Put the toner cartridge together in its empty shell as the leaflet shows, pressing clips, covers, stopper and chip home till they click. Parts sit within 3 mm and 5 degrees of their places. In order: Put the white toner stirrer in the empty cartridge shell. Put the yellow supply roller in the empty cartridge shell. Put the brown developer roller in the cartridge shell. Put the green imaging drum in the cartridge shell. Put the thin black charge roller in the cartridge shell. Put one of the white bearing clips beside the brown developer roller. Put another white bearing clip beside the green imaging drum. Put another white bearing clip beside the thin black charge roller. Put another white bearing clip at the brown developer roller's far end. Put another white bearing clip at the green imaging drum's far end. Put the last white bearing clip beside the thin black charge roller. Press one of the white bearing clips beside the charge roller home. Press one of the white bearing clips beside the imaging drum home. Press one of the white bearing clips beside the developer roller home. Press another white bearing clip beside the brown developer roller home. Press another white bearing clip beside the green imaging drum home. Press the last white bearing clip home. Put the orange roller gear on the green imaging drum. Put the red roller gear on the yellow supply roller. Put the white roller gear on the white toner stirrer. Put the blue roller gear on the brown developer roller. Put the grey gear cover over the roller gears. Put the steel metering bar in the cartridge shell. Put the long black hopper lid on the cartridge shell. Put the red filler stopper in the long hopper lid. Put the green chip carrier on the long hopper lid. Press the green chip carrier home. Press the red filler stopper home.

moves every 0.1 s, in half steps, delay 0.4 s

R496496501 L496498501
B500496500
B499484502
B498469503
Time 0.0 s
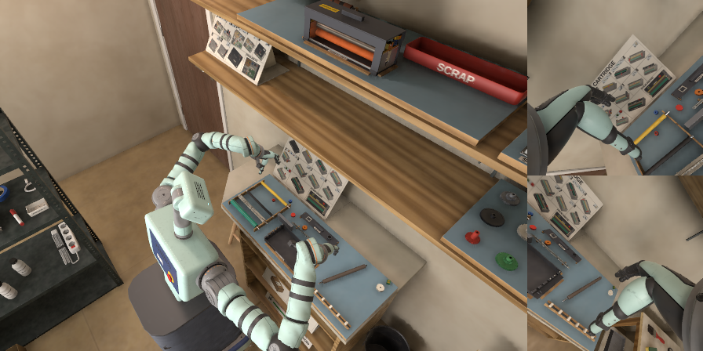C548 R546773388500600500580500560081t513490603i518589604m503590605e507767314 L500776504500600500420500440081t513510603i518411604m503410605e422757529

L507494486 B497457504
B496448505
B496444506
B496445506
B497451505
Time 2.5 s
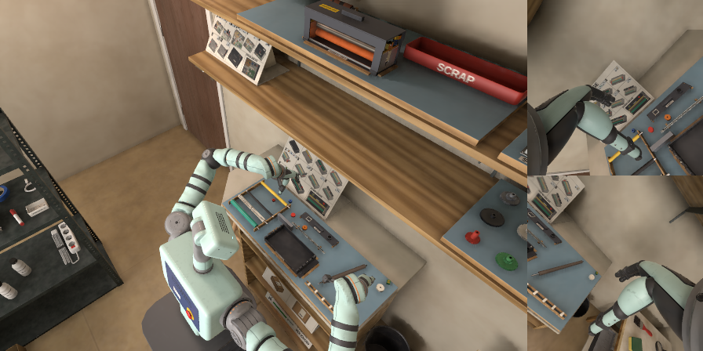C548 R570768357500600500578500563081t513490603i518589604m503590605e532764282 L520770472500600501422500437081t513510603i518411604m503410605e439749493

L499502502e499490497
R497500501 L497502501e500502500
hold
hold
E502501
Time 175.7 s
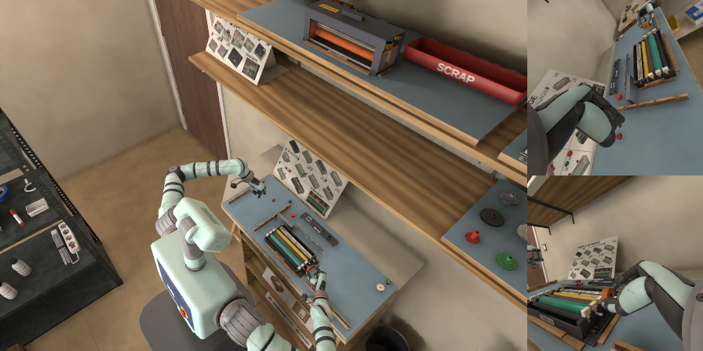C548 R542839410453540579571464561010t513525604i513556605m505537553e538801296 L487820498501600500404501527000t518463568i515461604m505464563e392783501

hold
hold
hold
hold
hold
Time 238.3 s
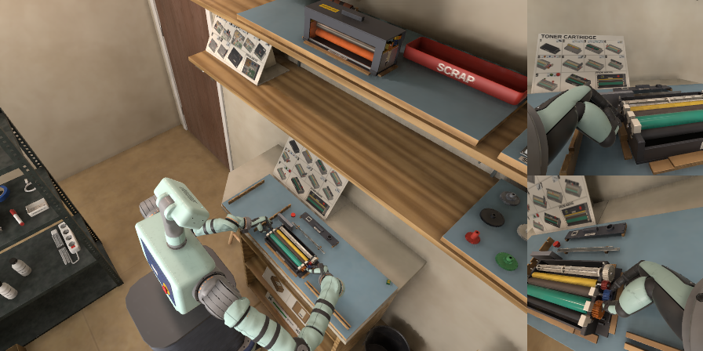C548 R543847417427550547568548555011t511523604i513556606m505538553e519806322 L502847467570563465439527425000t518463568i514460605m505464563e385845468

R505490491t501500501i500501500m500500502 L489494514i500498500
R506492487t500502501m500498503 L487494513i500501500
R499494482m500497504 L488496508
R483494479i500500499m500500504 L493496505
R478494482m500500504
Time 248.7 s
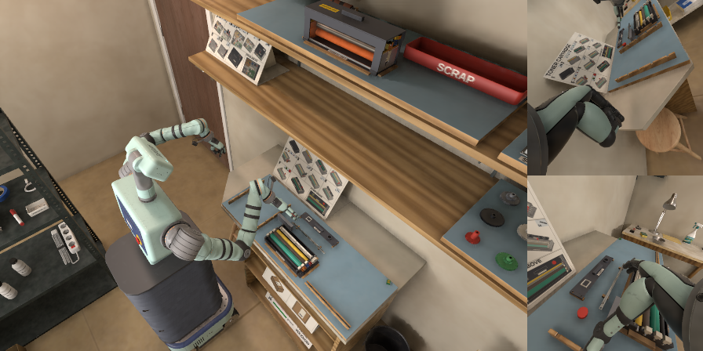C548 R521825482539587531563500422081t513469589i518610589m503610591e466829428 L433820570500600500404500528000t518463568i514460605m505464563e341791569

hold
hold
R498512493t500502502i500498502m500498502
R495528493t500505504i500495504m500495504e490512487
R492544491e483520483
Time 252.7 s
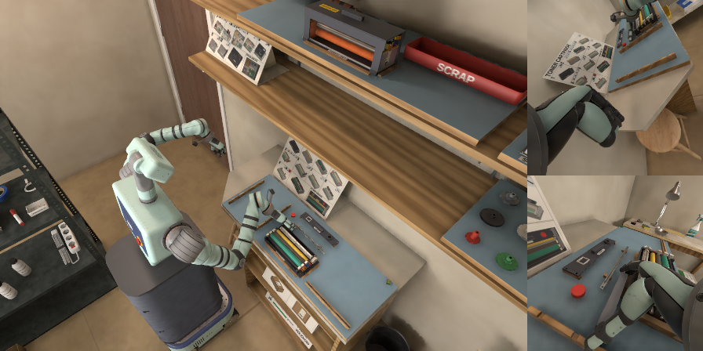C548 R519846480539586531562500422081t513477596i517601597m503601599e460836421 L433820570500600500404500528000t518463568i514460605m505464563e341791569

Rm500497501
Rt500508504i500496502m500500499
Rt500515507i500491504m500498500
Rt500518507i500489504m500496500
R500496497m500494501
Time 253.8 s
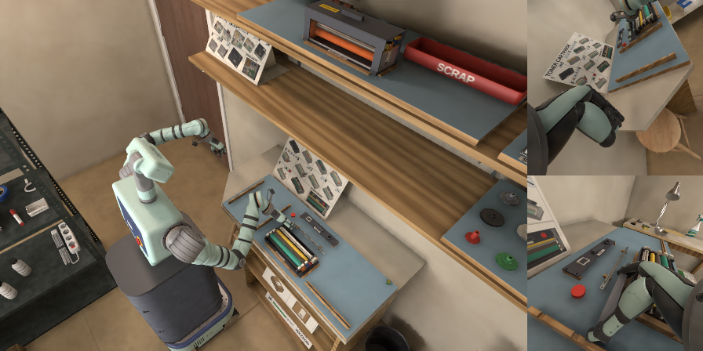C548 R519845480539586531562500422081t513483599i518594601m503594603e460836422 L433820570500600500404500528000t518463568i514460605m505464563e341791569

hold
R500482497
R500462497
R498440499500498500500t498509503e489494532
R498422496500492500500
R493420492500482500500
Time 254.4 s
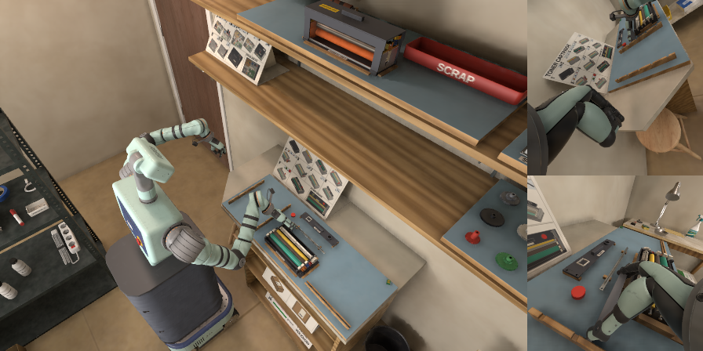C548 R519845480539586531562500422081t514483600i518595601m503594603e460836422 L433820570500600500404500528000t518463568i514460605m505464563e341791569

R490432487500472500500
R491458485500466500500e522498469
R491480485500464500500
R491492485500462500500
R491498485500462500500
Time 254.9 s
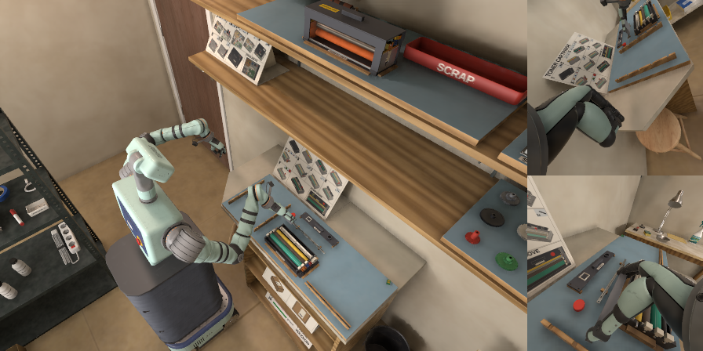C548 R519829480537587534568500427081t513483600i518594601m503594603e458834428 L433820570500600500404500528000t518463568i514460605m505464563e341791569

R490498484500464500500
R488498486500464500500e527494434
R490498487502462501500
R491498485502462501500
R491496485500464500500
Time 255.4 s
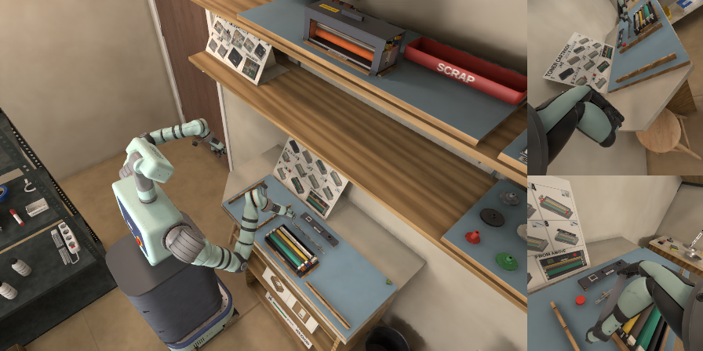C548 R516823477523587544589500454081t513482600i518594601m503593603e463835416 L433820570500600500404500528000t518463568i514460605m505464563e341791569

R490496487500464500500t498509503
R492496488502462501500
R492496488502462501500e513480446
R490496487502464501500e517474444
R490498487502464501500e512476450
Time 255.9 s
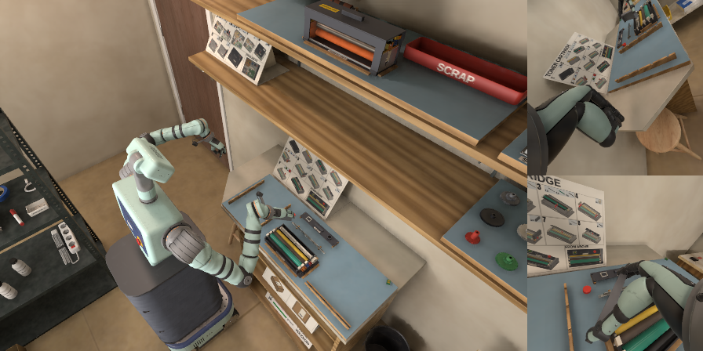C548 R513823474507587549599499487081t513482600i518594601m503593603e469833399 L433820570500600500404500528000t518463568i514460605m505464563e341791569

R492498488500464500500
R492496488500462500500t500509503
R492498488502462501500
R490500490502464501500
R490500490500468500500
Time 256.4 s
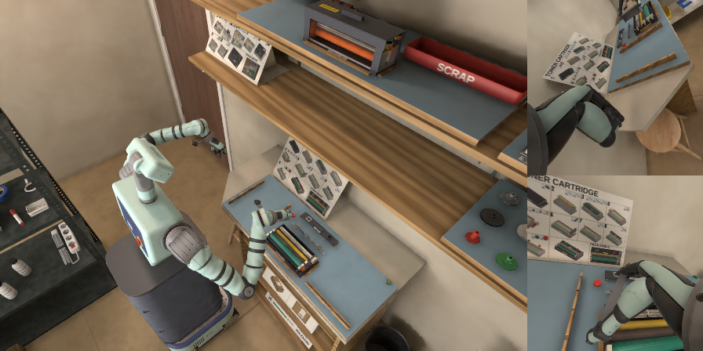C548 R509823471489587549598500522081t512482599i518594601m503593603e472827385 L433820570500600500404500528000t518463568i514460605m505464563e341791569

R492500491500472500500
R495504493500480500500
R497508495500488500500
R497504497500494500500
Re497506507
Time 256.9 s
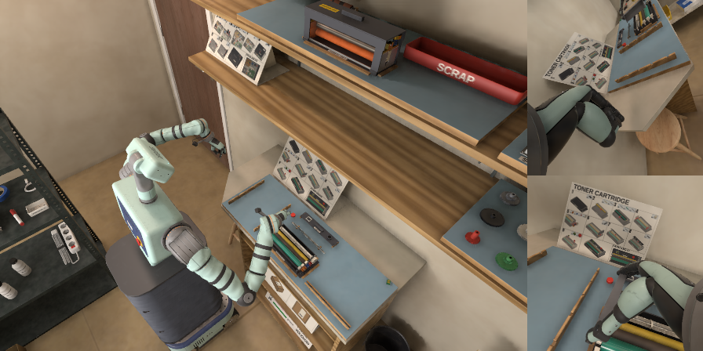C548 R507824468473586542584500554081t513482599i518594601m503593603e473823378 L433820570500600500404500528000t518463568i514460605m505464563e341791569

R498498499t500508502i499487504m501492502
hold
hold
hold
B500497500
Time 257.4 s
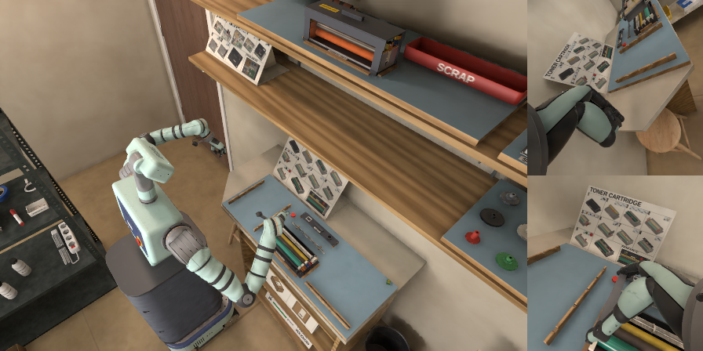C548 R506825468469586539578500563081t513482599i518594601m503593603e472824377 L433820570500600500404500528000t518463568i514460605m505464563e341791569

B500488500
B500475500
Rt497506502i499486504m500491501 B500462500
B500452500
B500444500
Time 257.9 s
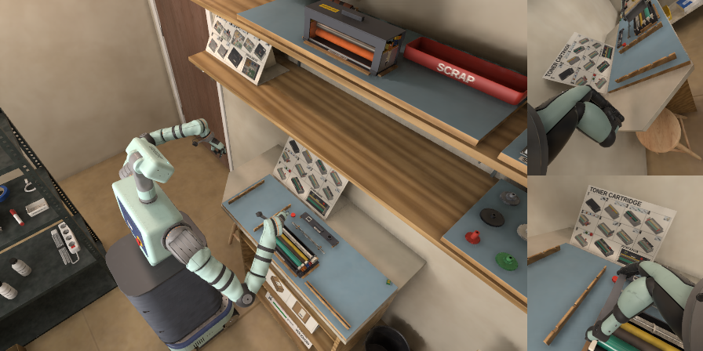C548 R506825467469587539578500563081t514483600i518594601m504593604e473824377 L433820570500600500404500528000t518463568i514460605m505464563e341791569

B500440500
B500439500
B500440500
B500445501
B500453501
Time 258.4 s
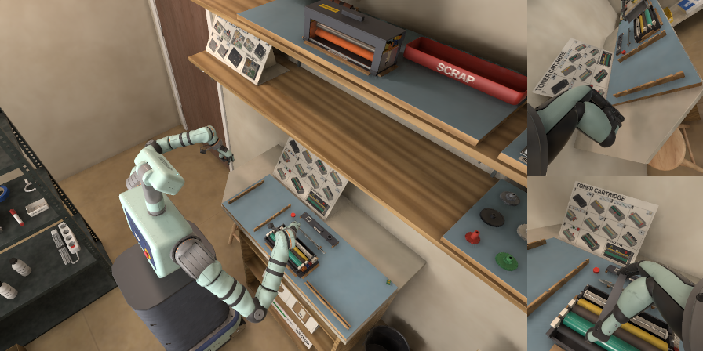C548 R520826450469587539578500563081t513482599i518594601m503593604e486824360 L447820552500600500404500528000t518463568i514460605m505464563e355791552

B500464500
B500476500
B500490500
hold
hold
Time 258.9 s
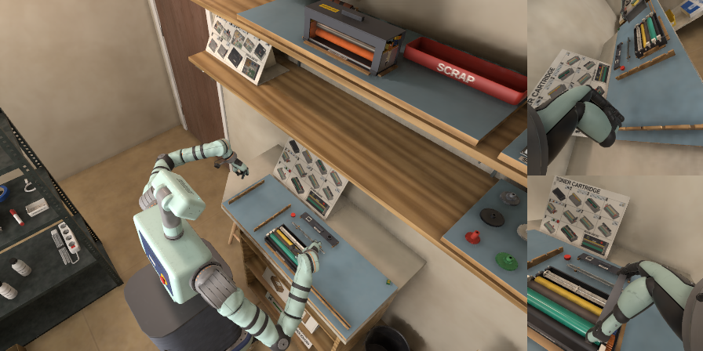C548 R540826426468586540578500563081t513482599i518594601m503593604e505824336 L466820528499600500404499528000t518463568i514460605m505464563e373791528

hold
hold
hold
hold
hold
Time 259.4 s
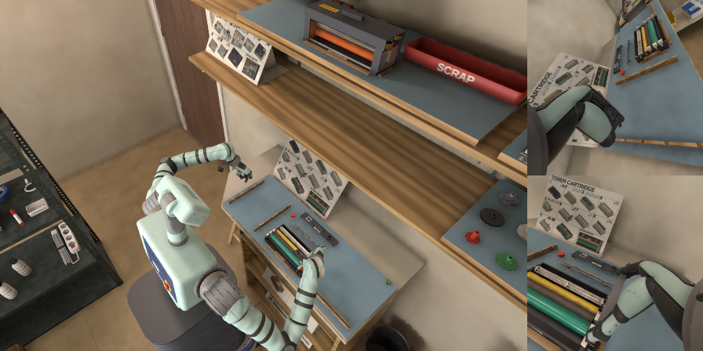C548 R542825422469587539578500563081t513482599i518594601m503593604e509824332 L469821524500600500404500528000t518463568i514460605m505464563e377791523

hold
R498506499
R498518496
R499528494
R499532494
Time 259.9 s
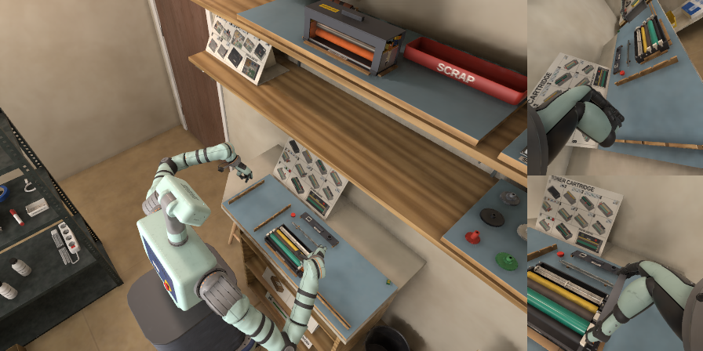C548 R543826422469586539578500563081t513482599i518594601m503593604e509824332 L470820524500600500404500528000t518463568i514460605m505464563e377791523

R500528497
R498518499
hold
R498500499
hold
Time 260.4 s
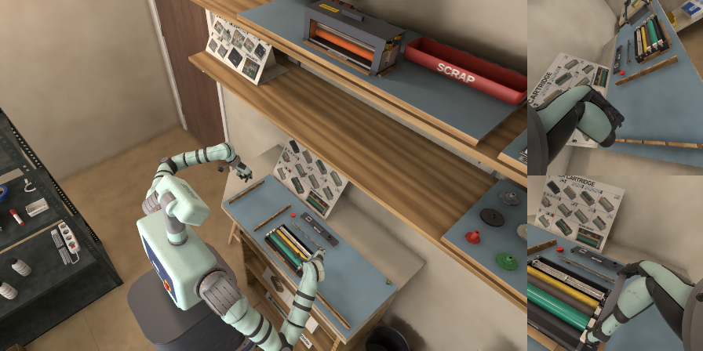C548 R543832421469587539578500563081t513482599i518594601m503593604e506827331 L470820524500600500404500528000t518463568i514460605m505464563e377791523

hold
hold
R501500498503502503500
R501504498506504505500
R500510500505502504500
R500518500503500503500
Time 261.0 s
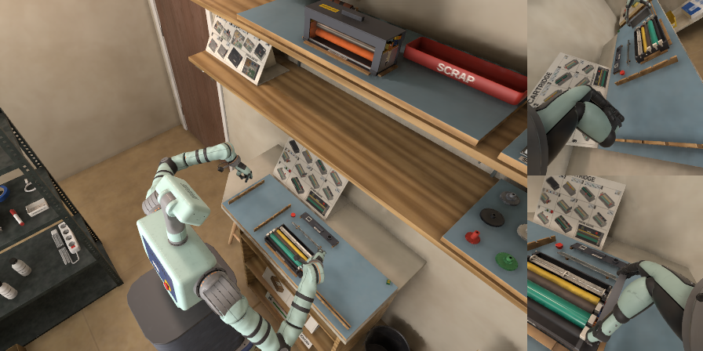C548 R543834421469587539578500563081t513482599i518594601m503593604e504828331 L470820524500600500404500528000t518463568i514460605m505464563e377791523

R500524500e482518509
R498526499
R497522500
R497514503
R497510503
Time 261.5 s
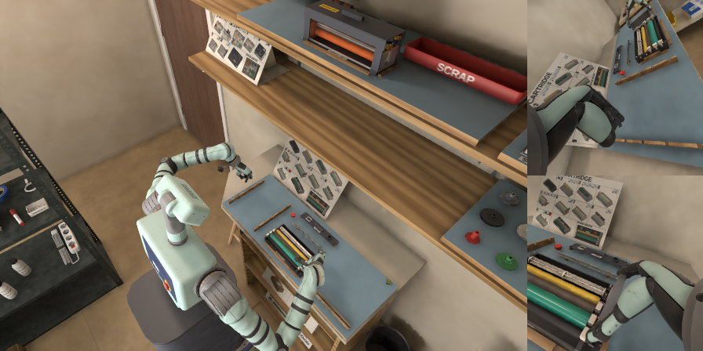C548 R543837421467584543579500562081t513482599i518594601m503593604e502830331 L470820524500600500404500528000t518463568i514460605m505464563e377791523

R499510502
R498506499
R497504497
R497504497
R498502499
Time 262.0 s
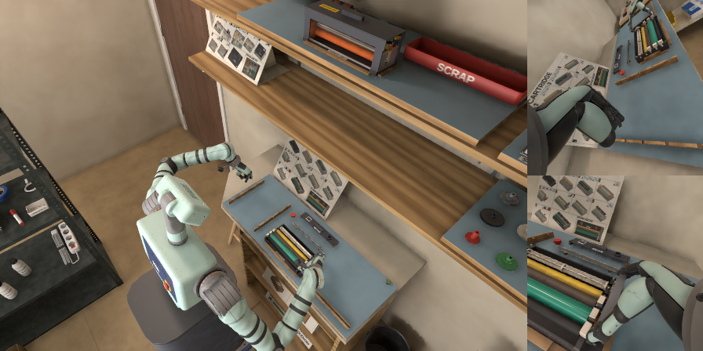C548 R543843422467584543579500562081t512482599i518593601m503593603e499833333 L470820524500600500404500528000t518463568i514460605m505464563e377791523

hold
hold
hold
hold
hold
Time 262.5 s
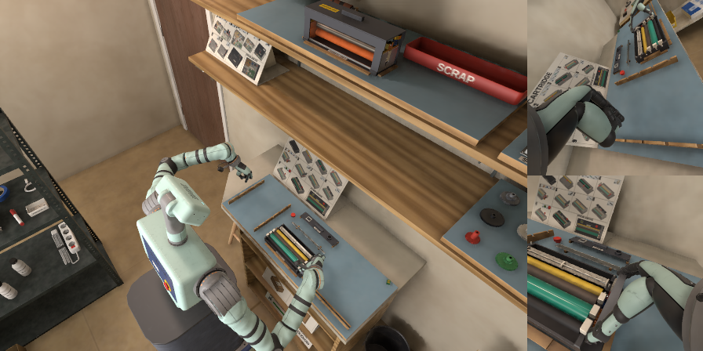C548 R543844422466584543579500562081t513482599i518593601m503593603e498833333 L470820524500600500404500528000t518463568i514460605m505464563e377791523

R498508499t499515504i499481505m501488502
R498514499t499518505i499479505m501487502
R498518499500502500500t498518505
R498522499i498478505
Rt499525506i498482504m499491501
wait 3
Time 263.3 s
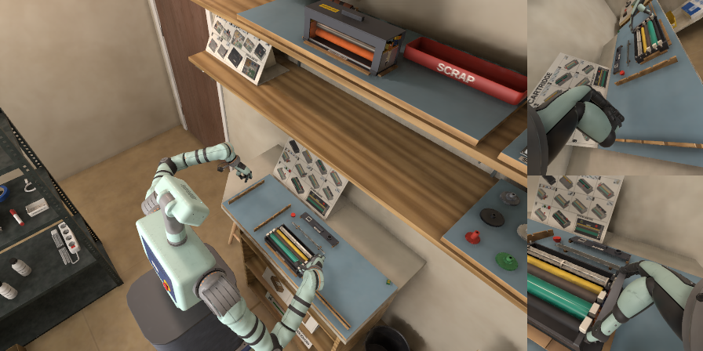C548 R543845422467584543579500562081t515481599i519593602m505592604e498833333 L469820524500600500404500528000t518463568i514460605m505464563e377791523

hold
R499512502t500512504i499491503m499495501
R499508502t500499500i500499500m500499500
R499502502i500501500m500501500
R499498502t498498499i499501499m500501499
R497496500t500499499i499501499m500502499
Rt504498498i500502498m500503498
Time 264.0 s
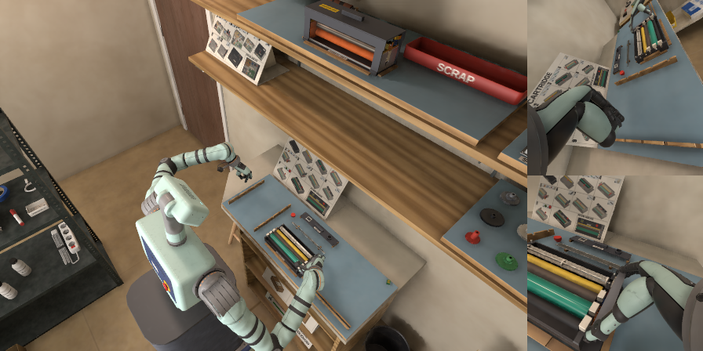C548 R543845421466584543578500562081t516482600i520594601m506593603e498833333 L469820524500600500404500528000t518463568i514460605m505464563e378791523

Rt502496496i499506496m499507495
Rt498496496m498507495
Rt495498497i498504498m498505497
Rt495500498i498502499
R498496499
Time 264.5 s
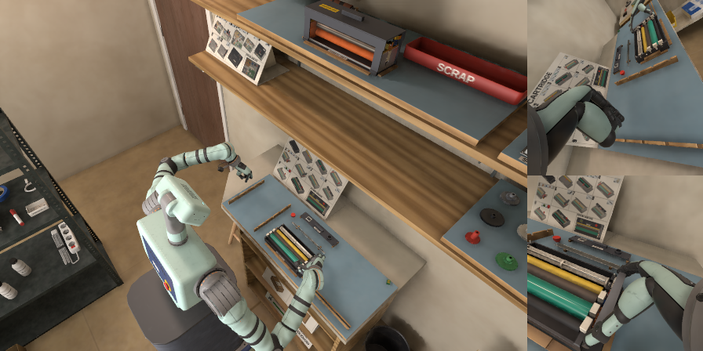C548 R543845422467584543579500561081t516477597i520596599m506596601e498833332 L470820524500600500404500528000t518463568i514460605m505464563e377791523

R500482497t497502501
R500464500t498503502
R500440503t500502502e529480505
R500422510497500497500t501501502e544470512
R498420534488498490500t502500501e566458536
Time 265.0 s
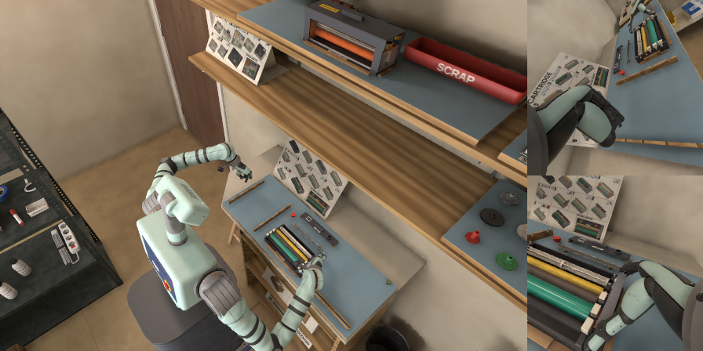C548 R543844422467584543579500561081t512473592i518602596m504602597e498833332 L469820524500600500404500528000t518463568i514460605m505464563e377791523

R498430563478498482500t501501501e579452564
R500452580474500479500
R501476585472500477500
R499488587472498477500
R499494584473498476500
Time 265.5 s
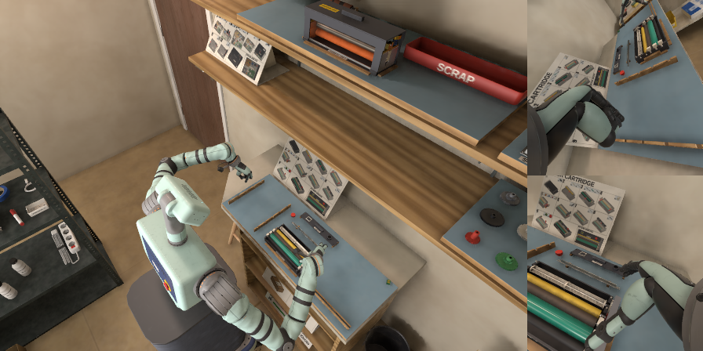C548 R543828427471588537579500562081t512476595i518602596m504602597e508826335 L470820524500600500404500528000t518463568i514460605m505464563e377791523

R497498577475498477500
R497500567478500480500
R498504547483500486500
R499508527489498491500
R497506510
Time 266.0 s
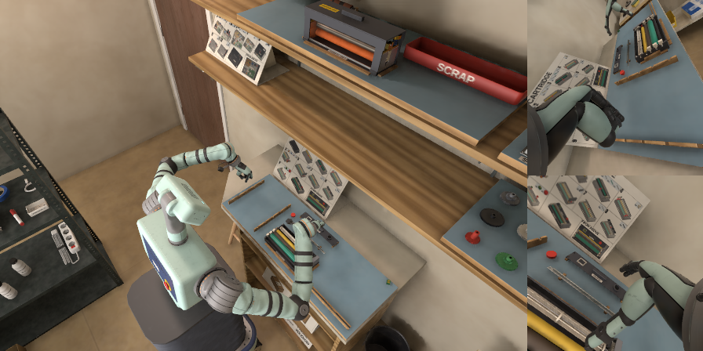C548 R544824450491599511578500562081t512477596i518602596m504602597e523815361 L470820524500600500404500528000t518463568i514460605m505464563e377791523

hold
R500498497
hold
hold
hold
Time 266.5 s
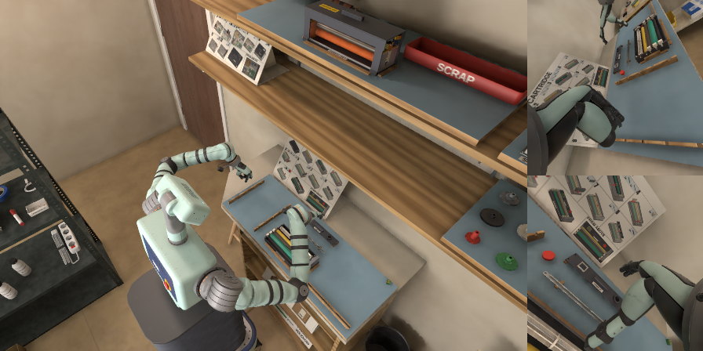C548 R544825459500600500578500563081t512477596i518602596m504602597e523810376 L470820524500600500404500528000t518463568i514460605m505464563e377791523

hold
Rt500502502i500497503m500498501
Rt502506505i500492506m500494504
Rt501510506i500489507m500490506
Rt501511505i500489505m500489506
Rt499508503i500493503
hold
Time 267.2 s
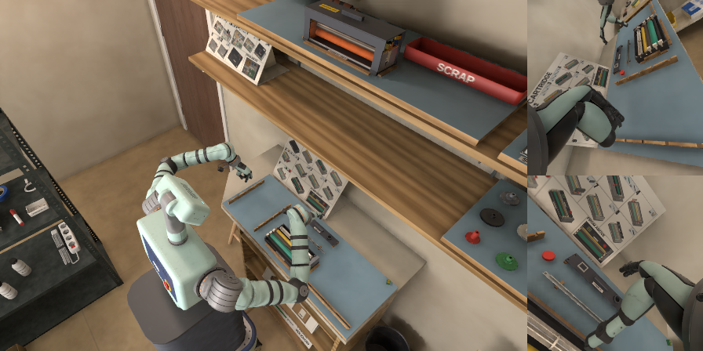C548 R545825459500600500578500563081t512478597i518601598m504601598e523811376 L470820524500600500404500528000t518463568i514460605m505464563e377791523

hold
hold
hold
hold
R498508496t500509501i500493501m500495500
R500522497t500515501i500487501m500489500
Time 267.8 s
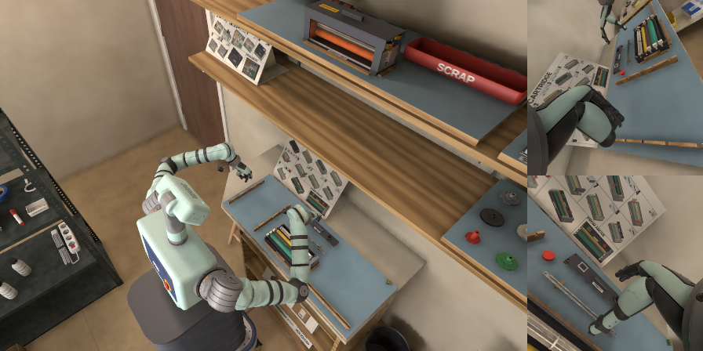C548 R545825459500600500578500563081t513490603i518589604m504590605e523811376 L470820524500600500404500528000t518463568i514460605m505464563e377791523

R500538497t500516501i500486501m500487501
R498550499t500514500i500488500m500487500
R498556499t500512500i500488500m500488500
R498552499t500511500i500489500m500488500
R498540496t500510500i500488500m500488500
R498524496t500509500i500488500m499488500
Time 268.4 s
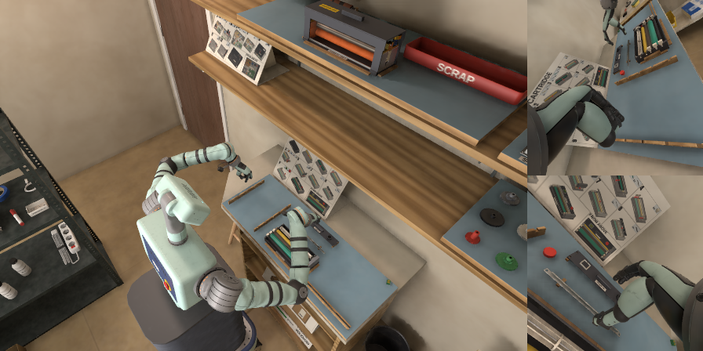C548 R545830459500600500578500563064t513502604i518577605m504580605e522813374 L470820524500600500404500528000t518463568i514460605m505464563e377791523

R500510497t500509500i500489500m499488500
Rt500508500i500494500m500495500
Rt500502500i500496500m500495500
Rt500503500m500497500
Rt501504499i500495499
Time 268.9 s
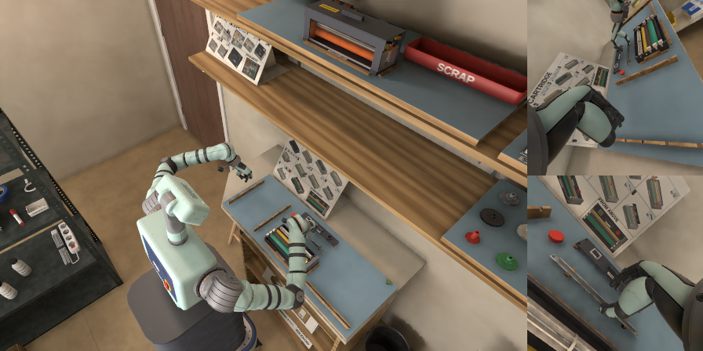C548 R544843459500600500578500563030t513518604i517560606m504562605e519817372 L470820524500600500404500528000t518463568i514460605m505464563e377791523

Rt500501500i500500499
Rt500501500i500501500
hold
R500498497
R500506497
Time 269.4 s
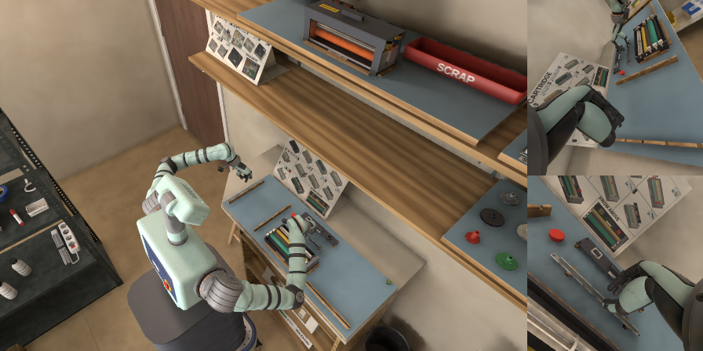C548 R544844459500600500578500563015t513525604i517552605m503553605e519818372 L470820524500600500404500528000t518463568i514460605m505464563e377791523

R498514496500502500500
R498518496
R500516497
R500508497
hold
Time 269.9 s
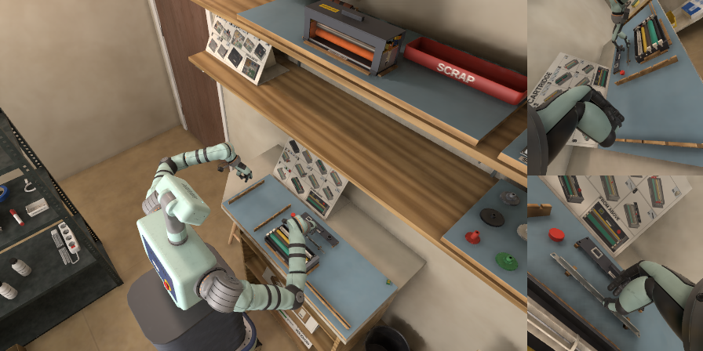C548 R545844459500600500578500563014t513526604i518553605m503553605e519818372 L470820524500600500404500528000t518463568i514460605m505464563e377791523

hold
hold
Rt500504500i500495500m500495500
hold
Rt500504500i500494500m500495500
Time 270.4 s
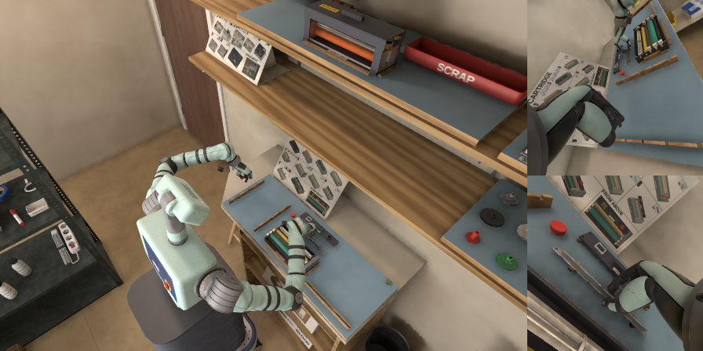C548 R545848459500600500578500562014t513526604i518553605m503553605e518819371 L470820524500600500404500528000t518463568i514460605m505464563e377791523

Rt500504500i500494500m500495500
Rt500504500i500494500m500495500
Rt500504500i500495499m500495500
R500490497t500504500
R500476497t500504498i500496498m500499499
R492458494501500498500t501510496i499493498m501498498
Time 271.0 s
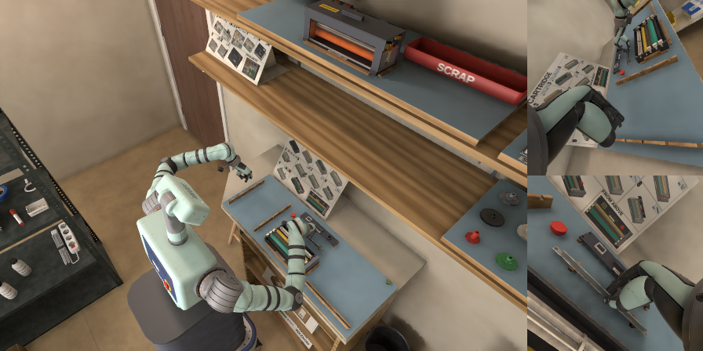C548 R545848459500600500578500562003t513531604i518546606m503546605e518819371 L470820524500600500404500528000t518463568i514460605m505464563e377791523

R481442485503500497500t501514494i499490496m501496497
R460444473504500495500t501513495
R435462456505500494500
R425482450506500492500
R430496454506500492500
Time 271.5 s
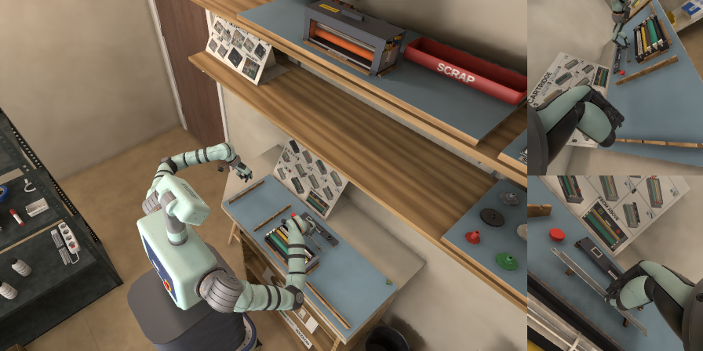C548 R543842458501600501578499562000t513533604i518543606m503544605e519818371 L470820524500600500404500528000t518463568i514460605m505464563e377791523

R445504463505500494500
R463510476
R480508486501500498500
hold
hold
